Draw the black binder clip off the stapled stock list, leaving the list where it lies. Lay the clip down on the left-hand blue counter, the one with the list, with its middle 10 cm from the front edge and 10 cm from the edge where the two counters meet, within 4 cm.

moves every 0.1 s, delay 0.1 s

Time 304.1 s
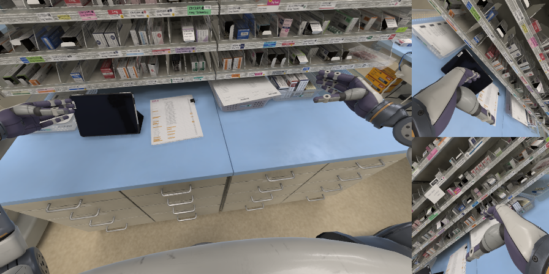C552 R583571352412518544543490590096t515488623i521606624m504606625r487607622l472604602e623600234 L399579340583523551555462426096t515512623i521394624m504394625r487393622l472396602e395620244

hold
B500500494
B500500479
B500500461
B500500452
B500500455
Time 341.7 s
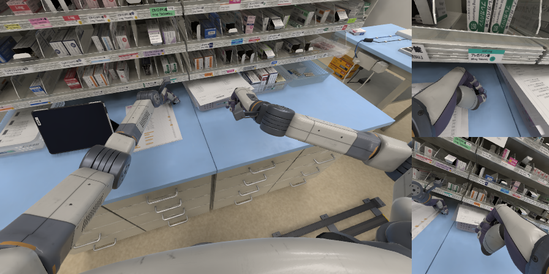C552 R521604369460581543492450586000t521544580i517546624m506543575r490541566l478539560e619581292 L463639420560574531546500411000t517461623i517445624m507456566r490459559l479459553e435596301

Lt500487495i502513495r500499498l500499498
Lt500493498i501507498m500499498
Lt500496499i501504499m500499498r499499499
hold
hold
L501495496e492505496
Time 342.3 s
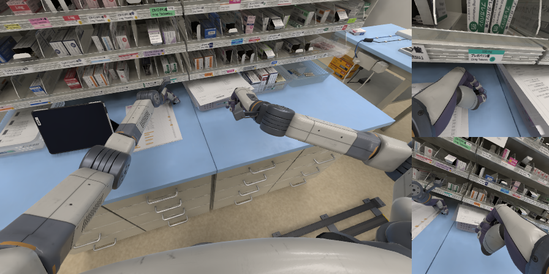C552 R521604369460581543492450586000t521544580i517546624m506543575r490541566l478539560e619581292 L463638420560574531546500411000t516462623i517444624m507455563r490458556l478458551e435596301

L503489489
L505485478t500494498
L507483468500500499500t500493498i501506498
L508483459500499499500t500491497i501508497
L510484454500497500500t501489496i501510496e475526469
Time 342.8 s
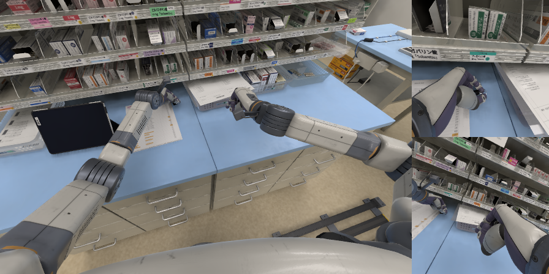C552 R521604369460581543492450586000t521544580i517546624m506543575r490541566l478539560e619581292 L464633412560574532547500412000t516462623i517444624m507455562r490458556l478458551e429605294

L511487451500496500500t501488496i501512496e472521469
L512490449500496500500t502486495i502513495e479520469
L512493449499496499500t502484494i503515494
L512494449499495499500
L511496450500495500500
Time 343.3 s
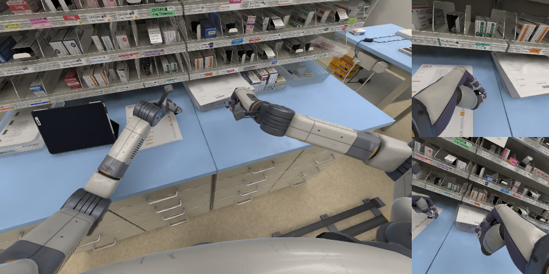C552 R522604369460581543492450586000t521544580i517546624m506543575r490541566l478539560e619581292 L470627387557574536553500415000t516460623i517445624m507455562r490458556l478458551e419617277

L511499449500495500500i502515493
L511502449500495500500e501518467
L511504449499495500500e502516466
L511508450499495500500e504515464
L511512452500495500500e507514462
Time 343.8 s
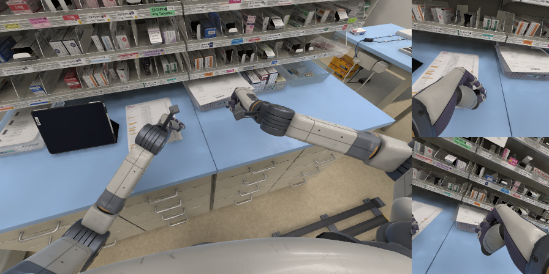C552 R521604369460581543492450586000t521544580i517546624m506543575r490541566l478539560e619581292 L475626361554573541561500421000t515460623i519446624m507455562r490458556l478458551e420627260

L510516458500495500500e506512463
L508518467500496500500e504509468
L505518478t503487495i500512495
L503517487t503493498i499506498r500499499
L502513494t503495499i499504499
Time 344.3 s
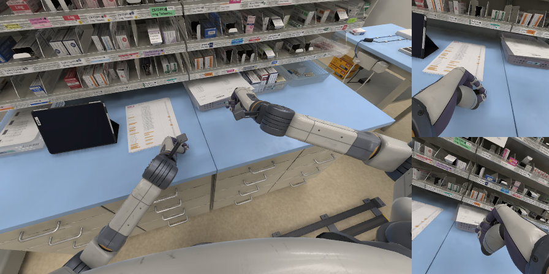C552 R521604369460581543492450586000t521544580i517546624m506543575r490541566l478539560e619581292 L479633342551573545567500425000t515460623i518446624m507455562r490458556l478458551e422633243

L501509497
hold
Lt501494498i501506498
hold
hold
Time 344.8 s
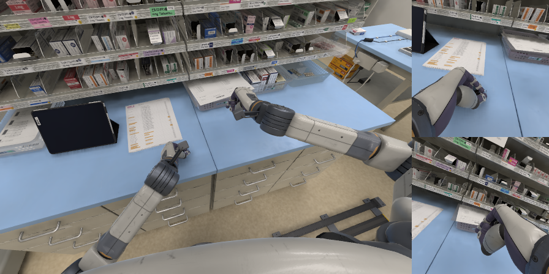C552 R521604369460581543492450586000t521544580i517546624m506543575r490541566l478539560e619581292 L480637340551573545566500425000t517461624i516444625m507455562r490457556l478458551e422633239

Lt500497499i500503499
Lt500500501i499500500
Lt500502500i500498500
Lt501504500i500496500
Lt500512499i500489500m500500502r500501502l500501501
